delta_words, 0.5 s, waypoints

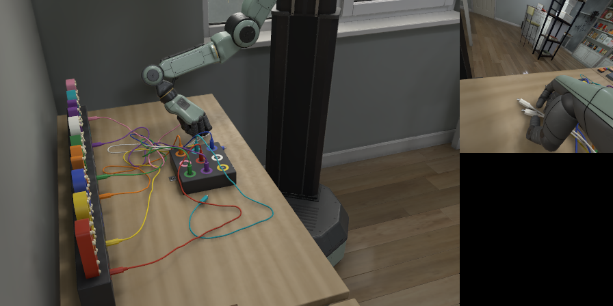R -125 820 1424, 11 98 18, 85 1 -53, 10, tips 23 36 129, 24 77 130, 8 52 90, -14 48 80. Base. Camera 840, 0 53 85, 100 1 0

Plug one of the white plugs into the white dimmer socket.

R right 2 down 15 away 4 ccw 2 close 1t500500500i500500500m500500500r500500500 B500500500
